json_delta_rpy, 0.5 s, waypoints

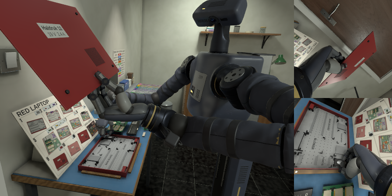R 516 -180 23, -18 -5 -98, 60 78 -15, 0, tips 18 36 106, 19 53 108, 6 43 74, -10 40 66, -22 39 60. L 482 321 443, 49 -14 86, -86 3 50, 0, tips 16 -41 123, 21 -54 125, 5 -51 125, -12 -48 118, -28 -53 108. Base. Camera 416 723 522, -11 -95 -29, -99 10 4

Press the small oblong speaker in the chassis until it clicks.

{"right": {"position": {"x": -1.7, "y": -1.4, "z": 0.6}, "rotation": {"roll": -0.6, "pitch": -2.8, "yaw": -10.6}, "thumb": {"thumb_x": -0.5, "thumb_y": 7.9, "thumb_z": 0.2}, "index": {"index_x": -0.2, "index_y": -0.8, "index_z": -0.2}, "middle": {"middle_x": 0.0, "middle_y": 0.1, "middle_z": -0.1}, "ring": {"ring_x": -0.1, "ring_y": 0.5, "ring_z": 0.3}, "little": {"little_x": 0.1, "little_y": 0.0, "little_z": 0.1}}, "left": {"position": {"x": -0.3, "y": -0.2, "z": 0.5}, "rotation": {"roll": 0.0, "pitch": -0.1, "yaw": 0.0}, "thumb": {"thumb_x": 0.2, "thumb_y": -38.9, "thumb_z": -24.0}, "index": {"index_x": -1.8, "index_y": 21.8, "index_z": -11.0}, "middle": {"middle_x": -0.2, "middle_y": 12.6, "middle_z": -7.3}, "ring": {"ring_x": 0.3, "ring_y": 1.4, "ring_z": -1.0}}}
